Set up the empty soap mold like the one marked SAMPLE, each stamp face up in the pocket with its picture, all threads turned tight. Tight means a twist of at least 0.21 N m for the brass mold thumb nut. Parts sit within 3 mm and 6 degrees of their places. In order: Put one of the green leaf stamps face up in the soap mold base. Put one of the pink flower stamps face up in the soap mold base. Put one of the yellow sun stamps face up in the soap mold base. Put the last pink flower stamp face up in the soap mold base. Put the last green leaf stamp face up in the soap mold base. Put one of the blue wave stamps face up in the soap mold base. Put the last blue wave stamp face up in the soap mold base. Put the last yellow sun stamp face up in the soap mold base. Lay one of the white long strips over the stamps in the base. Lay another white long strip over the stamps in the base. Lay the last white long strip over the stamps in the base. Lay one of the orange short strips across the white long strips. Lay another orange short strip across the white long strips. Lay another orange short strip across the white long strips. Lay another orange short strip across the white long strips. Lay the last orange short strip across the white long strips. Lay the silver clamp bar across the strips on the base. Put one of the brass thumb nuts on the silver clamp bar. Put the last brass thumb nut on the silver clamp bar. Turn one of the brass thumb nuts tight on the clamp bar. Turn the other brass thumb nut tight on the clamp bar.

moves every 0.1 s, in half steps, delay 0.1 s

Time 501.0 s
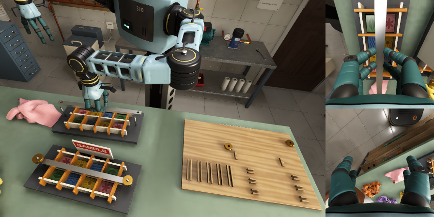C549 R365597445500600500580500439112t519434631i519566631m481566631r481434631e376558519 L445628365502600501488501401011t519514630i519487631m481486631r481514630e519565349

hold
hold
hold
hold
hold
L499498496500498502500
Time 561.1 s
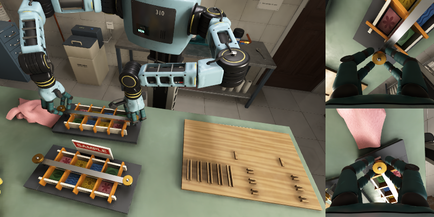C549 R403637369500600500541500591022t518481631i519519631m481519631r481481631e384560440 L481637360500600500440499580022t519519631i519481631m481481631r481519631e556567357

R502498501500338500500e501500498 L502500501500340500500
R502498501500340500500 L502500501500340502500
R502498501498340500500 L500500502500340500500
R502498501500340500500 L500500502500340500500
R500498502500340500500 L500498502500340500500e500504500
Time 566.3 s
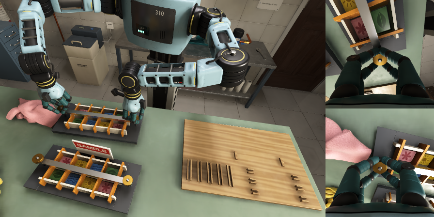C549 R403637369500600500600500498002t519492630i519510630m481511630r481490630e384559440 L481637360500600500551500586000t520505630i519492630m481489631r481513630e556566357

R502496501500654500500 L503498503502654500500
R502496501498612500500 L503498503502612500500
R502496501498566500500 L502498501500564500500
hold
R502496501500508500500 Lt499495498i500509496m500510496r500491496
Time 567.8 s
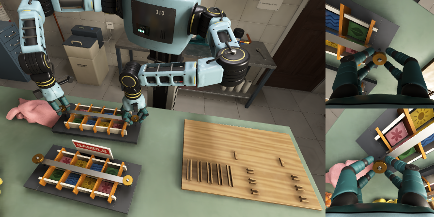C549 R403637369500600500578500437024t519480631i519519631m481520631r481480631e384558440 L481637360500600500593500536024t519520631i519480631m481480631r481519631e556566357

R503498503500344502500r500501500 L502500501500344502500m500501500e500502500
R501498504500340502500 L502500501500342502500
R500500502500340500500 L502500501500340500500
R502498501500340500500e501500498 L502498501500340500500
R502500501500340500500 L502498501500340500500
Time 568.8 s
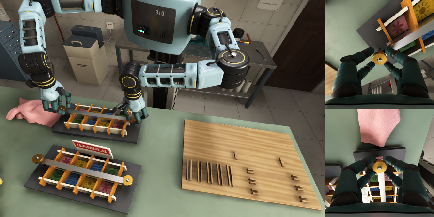C549 R403637369500600500508500600022t519481631i519519631m481519631r481481631e384560440 L481637360500600500418499558022t519519631i519481631m481481631r481519631e557568357

R500498502500340500500e501500498 L501498504500338500500
R502500501500340500500 L502500501500338500500
R502500501500340500500 L502500501500340500500
R502498501500340500500 L502500501500340498500
R502498501500340500500 L502498501500340498500
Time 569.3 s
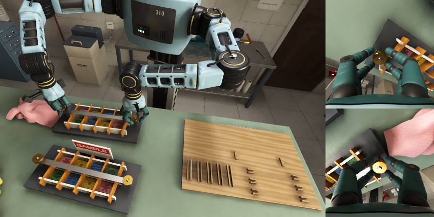C549 R403637369500600500415499553022t519481631i519519631m481519631r481481631e384561440 L481637360499600500412499453022t519519631i519481631m481481631r481519631e557569357

R502498501500338500500e501500498 L500498502500340500500
R500498502500338500500 L500500502500340500500
R500498502500338500500 L502500501500340500500e498504500
R500498502500340500500 L502498501500340500500
R502500501500340500500 L502498501500340500500
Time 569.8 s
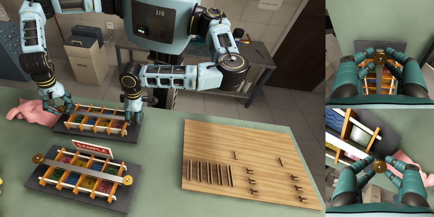C549 R403637369499600500415499448022t519481631i519519631m481519631r481481631e384561441 L481637360500600500501500400022t519519631i519481631m481481631r481519631e557571357

R502500501500340500500 L500498502500340500500
R502498501502340500500 L502500501500340500500
R502498501502366500500e503500495 L502500501500366500500
R500498502500412500500 L502500501500412500500
hold
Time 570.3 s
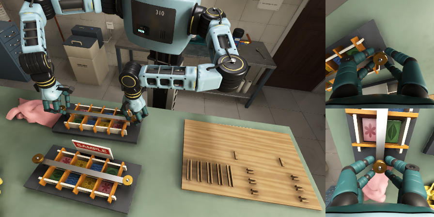C549 R403637369500600500501500400022t519481631i519519631m481519631r481481631e383562441 L481637360500600500587500450022t519519631i519481631m481481631r481519631e557573357

hold
hold
hold
R502500501t500505500i500496500m500495500r500505500 L502498501500500502500t500495500i500505500m500505500r500494500
hold
R503500503502502500500t500505500i500496500m500495500r500505500 L502498501500502502500t500495500m500505500r500494500
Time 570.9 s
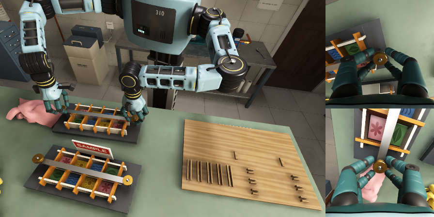C549 R403637369500600500513500401021t519482631i519519631m481519631r481482631e383562441 L481637360500600500592500461020t519518631i519481631m481482631r481518631e557573357

R503500503502504500500t500505500i500496500m500495500r500505500 L500500502500504500500t500495500i500505500m500505500r500494500
R502498501500510500500t500505500i500496500m500495500r500505500 L500500502500510500500t500495500m500505500r500499499
R502498501500522500500t500505500i500496500m500501500r500506500 L500500502500520500500t500497500i500505500m500500499
R502498501500560500500t500505500i500496501m500501500r500500499 L500498502500554500500t500499500i500501500m500501500r500497499
R502498501500604500500t500506499i500501500 L502500501500592500500t500496498i500504498m500506498r500490497
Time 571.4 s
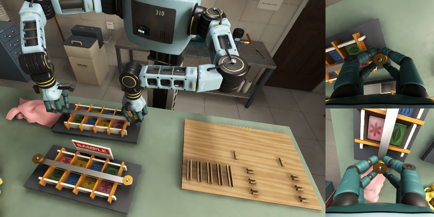C549 R403637369500600500508500400008t519489631i519513631m481514632r481488632e383562441 L481637360499600500590501457008t519512632i519487631m481487631r481515632e557573357

R502500501500638500500t500502499i500499499m500496499r500504499 L502500501500622500500t500493497i500508496m500511496r500485495e498488499
R502500501500654500500t500504498i500493497m500491497r500510497 L500500502500634500500t500491496i500512494m500513494r500484493
R500500502500660502500t500506497i500488495m500486495r500515495e503494495 L500498502498640500500r500486494
R500498502500662502500t500508496i500487494m500486494r500515494 L500498502498642500500i500510496
R500498502500662502500i500488495 L500498502498642500500
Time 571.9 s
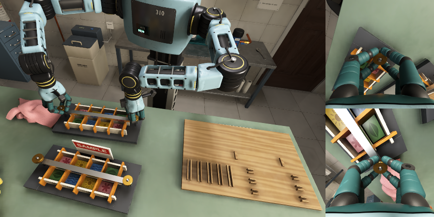C549 R403637369500600501430501428003t519492631i519511631m481513631r481491631e383562441 L481637360500600500536500407002t519508630i519490630m481490630r481511631e557571357

R500498502498662500500t499508497m500488495 L500498502500642500500
R500498502498662500500e501496498 L500498502500642500500
R500498502498662500500 L501498504500642500500
R501498504500664502500 L501498504500642500500
R501498504500656502500 L501498504500642502500e496488499
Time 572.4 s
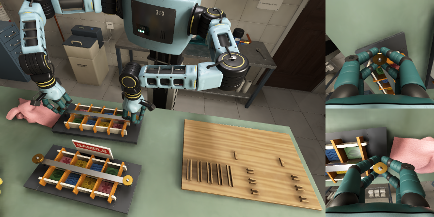C549 R403638369500600500405500530001t519493631i519510630m481512631r481491631e384561441 L481637360500600500443500418002t520508630i519490630m481490630r481510631e557570357

R501498504500614500500 L501498504500642502500
Rr500511495 L501498504499634502500
R501498504500526500500 L501496504498598500500
L501496504498558500500
hold
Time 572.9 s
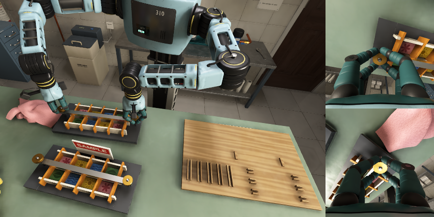C549 R403638369500600500448500586002t519493631i519511630m481511630r481492631e384561441 L481637360499600500400499495002t520508630i519490630m481490630r481510631e557568357

hold
hold
hold
R501498506500550500500 L501498504500548500500
R501498506500600500500 L501498504500596500500
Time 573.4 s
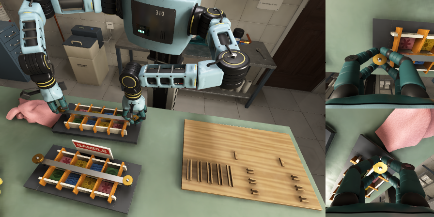C549 R403638369500600500449500586002t519493631i519511630m481511630r481492631e384561440 L481637360499600500400499506002t520508630i519490630m481490630r481510631e557568357

R501498506500640500500e503492495 L501498504500638500500
R503498505500648502500 L501496504500646500500
R503498503500612502500 L501496504500612500500
hold
R503498503500528500500
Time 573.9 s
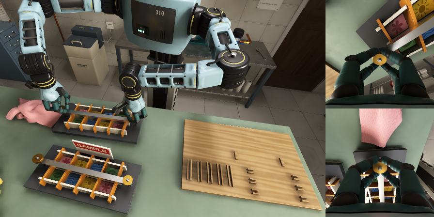C549 R403638369500600500523500597002t519492631i519510630m481511630r481492631e384560440 L481637360500600500432500573001t520507630i519490630m481490630r481510631e556567357

Rt499508496m501490496r501511495
hold
hold
hold
R503498503500538500500 L502496501500550502500
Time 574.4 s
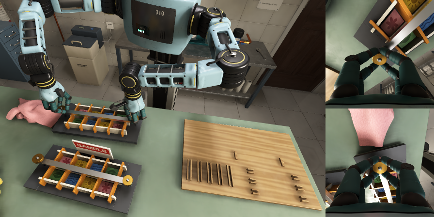C549 R403638369500600500535500594002t519492631i519510630m481511630r481492631e384560440 L481637360500600500441500581001t520507630i519490630m481490630r481510631e556567357

R503498503500574500500 L502496501500598502500
R503498503500606500500 L503496503498640500500
R503498503500612500500m500489495r500512494 L501496504498646500500
R503498503500586500500 L501496504498612500500
L500496502500566500500
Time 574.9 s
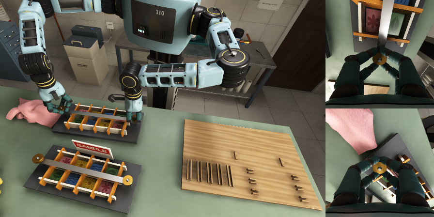C549 R403638369500600500577499564000t520492630i519508630m481511630r481493630e384560440 L481637360499600500507500600001t520507629i519489630m481491630r481510631e557567357

hold
hold
hold
hold
hold
L501496504500540500500
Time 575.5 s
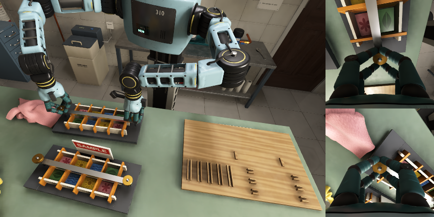C549 R403638369500600500585499553000t520492630i519507630m481511630r481493630e384560440 L481637360499600500526500597001t521506629i519489631m481493629r481509630e557567357

L501496504500580500500e494492499
L501496504500612500500
L501496506500618500500
L501496506500590500500i500513495m500507497r500488495
L501496506500554500500
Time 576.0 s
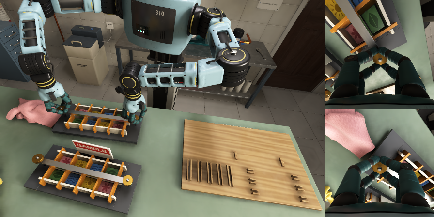C549 R403638369501600500585499553000t520493630i519507630m481511630r481493630e384560440 L481637360499600500568500574000t521504628i519489630m481495628r481509630e556566357

hold
hold
hold
hold
L501496506500540500500
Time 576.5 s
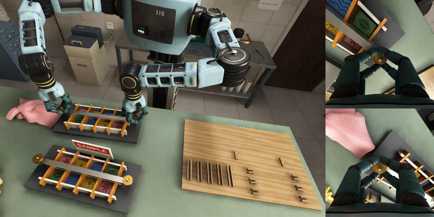C549 R403638369501600500585499553000t520493630i519507630m481511630r481493630e384560441 L481637359499600500583500556000t522503628i519488631m481497628r481509631e556566357

L501496506500572500500
L501496506500572500500
hold
Lt497499500i500514494m500505498r500486494
hold
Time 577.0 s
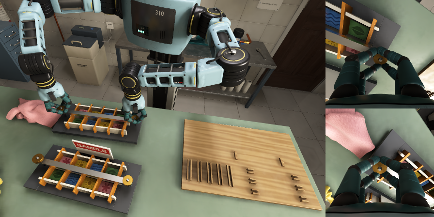C549 R403638369501600500585499553000t520493630i519507630m481511630r481493630e384560441 L481637359499600500596501528000t522501627i519489631m481498628r481509631e556566357

hold
hold
Rt499505498i500494497m500492496r500508496 Lt498502501i500511496m500502499r500490496
R503496503t499493500i500506500m500503500r500495500 Lt498513503i500499499m500489502r500503499
Rt499481501i500519501m500516501r500481501 Lt498525503i500485500m500476503r500517500
Rt499481501i500523502m500519501r500476501 Lt497528504i500481500m500471503r500522500
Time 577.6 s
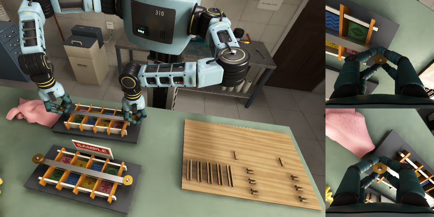C549 R403638369501600500585499553003t519490630i519509629m481512630r481492630e384560441 L481637359499600500597501525000t522502627i519487631m481496628r481511631e556566357

Rt499480500i500522501m500518501r500475501 Lt497526502i500481500m500472502r500522500
Rt500490500i500511500m500509500r500487500 Lt498512500i500490500m500485500r500512500
Rt500496500i500504500r500496500 Lt499504500m500495500r500504500
hold
Rt500501500i500499500 Lm500502500
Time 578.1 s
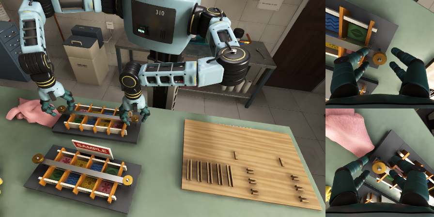C549 R403637369501600500585499552048t519468631i519532631m481531631r481468631e384560440 L481637360499600500597500525047t519532631i519469631m481467631r481532631e556566357

R502496501 L502496501
R502486501 L502486501m500501500
R502472501 L502472501
R504452507 L502452508
R504428518e495468515 L504430518
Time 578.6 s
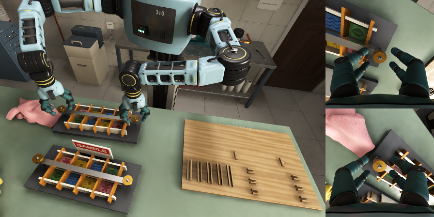C549 R403635369500600500585500552046t519469631i519531631m481531631r481469631e384559441 L481635360499600500597501525046t519531631i519469631m481469631r481531631e556565357

R505410532 L506412534
R508398552 L508400552
R510400570 L510400570e501452504
R512406586 L513408583e497454505
R513422591 L513424589e495456505
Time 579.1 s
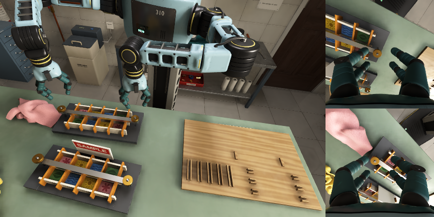C549 R404618377500600499585500552046t519469631i519531631m481531631r481469631e381553449 L482617368499600500597501525046t519531631i519469631m481469631r481531631e558558357

R513442589 L514442587
R511462571 L512462571
L509480545
R505490519
hold
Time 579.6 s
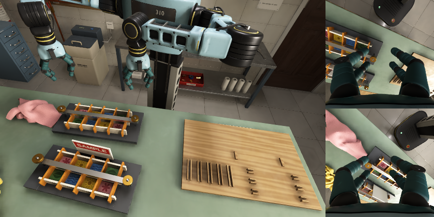C549 R406608391500600499585500552046t519469631i519531631m481531631r481469631e378552463 L484608382499600500597501525046t519531631i519469631m481469631r481531631e557551358

L502498501
hold
hold
hold
hold
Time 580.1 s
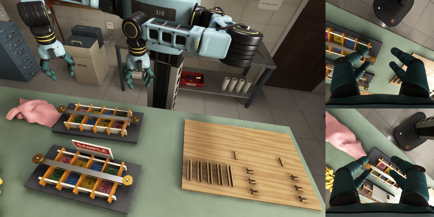C549 R406608392500600500585500552046t519469631i519531631m481531631r481469631e378552463 L484608382499600500597501525046t519531631i519469631m481469631r481531631e557551358

hold
hold
hold
hold
hold
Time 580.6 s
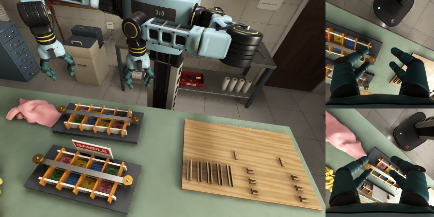C549 R406608392500600500585499552046t519469631i519531631m481531631r481469631e378552463 L484608382499600500597500525046t519531631i519469631m481469631r481531631e557551358

hold
hold
hold
hold
hold
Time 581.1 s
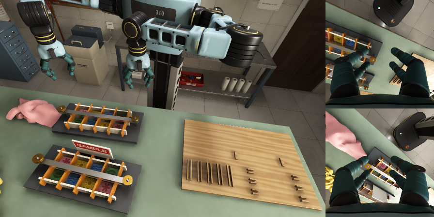C549 R406608392500600500585499552046t519469631i519531631m481531631r481469631e378552463 L484608382499600500597500525046t519531631i519469631m481469631r481531631e557551358

done
